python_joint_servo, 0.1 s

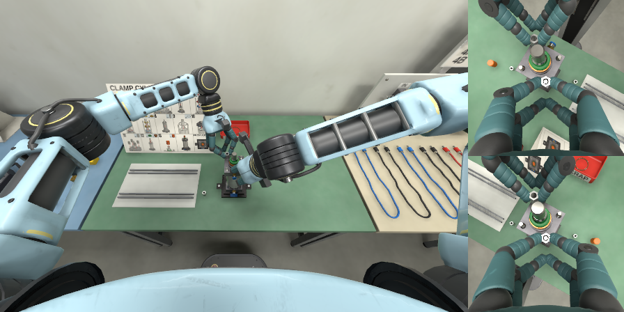R joints 113 33 -115 137 -113 61 -8, 373 -33 192, 38 21 -90, 49 -87 0, 7, tips 19 -12 130, 19 11 130, -19 5 128, -19 -5 127. L joints 86 21 -89 74 113 -92 -7, 453 32 190, -40 -21 -89, -48 88 1, 7, tips 19 11 130, 19 -12 130, -19 -6 128, -19 5 128. Torso joints 780. Base. Head 0 54. Camera 127 0 620, 58 0 -81, 0 -100 0
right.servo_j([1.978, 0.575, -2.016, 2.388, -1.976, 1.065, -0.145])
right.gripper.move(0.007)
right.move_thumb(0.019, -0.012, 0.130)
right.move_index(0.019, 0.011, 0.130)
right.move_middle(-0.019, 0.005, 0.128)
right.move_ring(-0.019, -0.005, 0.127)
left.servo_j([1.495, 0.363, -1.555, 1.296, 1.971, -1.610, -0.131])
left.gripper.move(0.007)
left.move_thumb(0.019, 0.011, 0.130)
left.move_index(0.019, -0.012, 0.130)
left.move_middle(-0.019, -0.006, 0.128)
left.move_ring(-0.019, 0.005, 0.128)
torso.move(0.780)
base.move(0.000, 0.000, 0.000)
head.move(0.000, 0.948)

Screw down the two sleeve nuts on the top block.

right.servo_j([1.945, 0.437, -1.958, 2.356, -1.980, 1.247, 0.228])
right.gripper.move(0.000)
right.move_thumb(0.019, -0.011, 0.130)
right.move_index(0.019, 0.012, 0.130)
right.move_middle(-0.019, 0.006, 0.128)
right.move_ring(-0.019, -0.004, 0.127)
left.servo_j([1.500, 0.231, -1.557, 1.143, 1.937, -1.740, -0.415])
left.gripper.move(0.000)
left.move_thumb(0.019, 0.010, 0.130)
left.move_index(0.019, -0.012, 0.129)
left.move_middle(-0.019, -0.006, 0.127)
left.move_ring(-0.019, 0.004, 0.128)
